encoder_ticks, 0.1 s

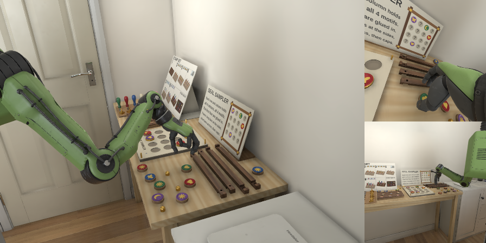R joints 13 32 106 -101 60, 490 -409 68, 0 0 -100, 46 -89 0, 46, tips 15 16 124, 24 77 126, 7 78 126, -10 40 66. Torso joints 688. Base. Camera -230 -954 561, 74 56 -39, 58 -81 -7
2196,2415,3257,902,2734,46,15,16,124,24,77,126,7,78,126,-10,40,66,688,0,0,2048

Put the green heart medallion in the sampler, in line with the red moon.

2185,2439,3260,856,2809,47,15,16,124,24,78,126,7,78,126,-10,40,66,688,0,0,2048
